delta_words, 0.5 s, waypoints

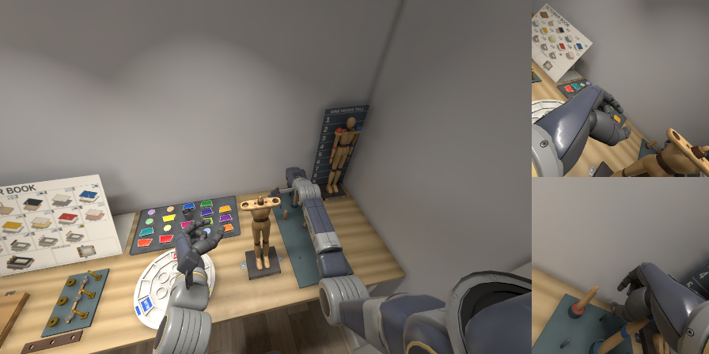R 99 632 636, -5 90 44, -11 -45 89, 14, tips 15 26 124, 15 68 126, 6 44 74, -10 41 66, -21 39 60. L -134 449 294, 44 34 83, 88 0 -47, 17, tips 15 -24 124, 15 -69 126, 6 -43 75, -10 -40 66, -22 -39 60. Base. Camera 1526, 0 68 73, 100 0 0

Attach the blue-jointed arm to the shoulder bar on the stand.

R left 2 up 82 away 2 tipaway 2 tipleft 1 close 1t500500500i500500500m500500500r500500500l499500499 L right 1 away 1 open 1t500500500i500500500m500500500r500500500l500500500 B500500500
